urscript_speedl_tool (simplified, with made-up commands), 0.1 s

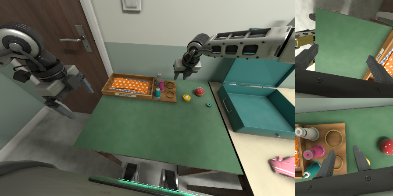R 183 347 442, -1 95 32, 100 0 3, 40. L -244 289 224, 10 99 -1, 14 0 99, 110. Base. Head 9 50. Camera 1239, 0 76 65, 100 0 0

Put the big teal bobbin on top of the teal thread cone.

right: speedl(in_tool([-0.121, 0.202, -0.002, -0.21, -0.13, 0.62]), a=5)
right: rq_move(161)
left: speedl(in_tool([0.000, 0.000, 0.000, 0.00, 0.00, 0.00]), a=5)
left: rq_move(0)
set_base([0.000, 0.000, 0.00])
set_head([0.00, 0.00])
